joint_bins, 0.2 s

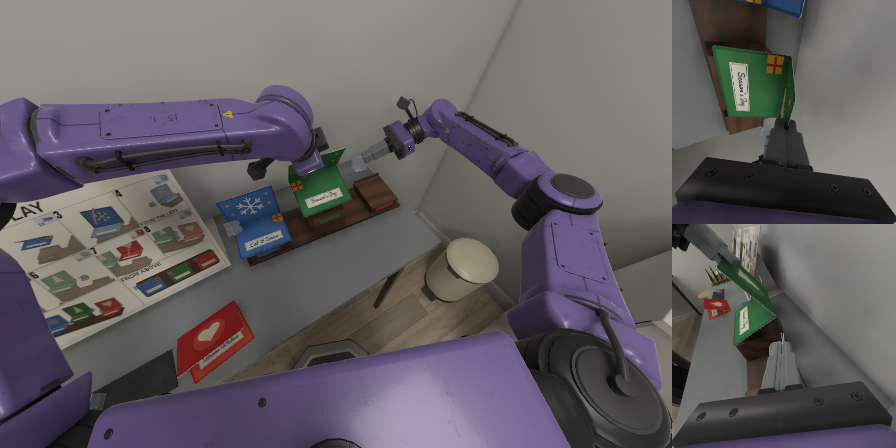R joints 86 43 88 57 5 -95 118, 615 -182 153, -8 91 -41, 100 8 -1, 0. L joints 123 23 76 106 -76 -75 29, 530 -27 235, 59 -21 -78, 81 24 54, 4. Torso joints 691. Base. Camera 120 -12 575, 55 -9 -83, -16 -99 0

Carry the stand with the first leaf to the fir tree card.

128 128 128 128 128 128 128 0 122 128 126 131 119 130 133 0 127 128 128 128
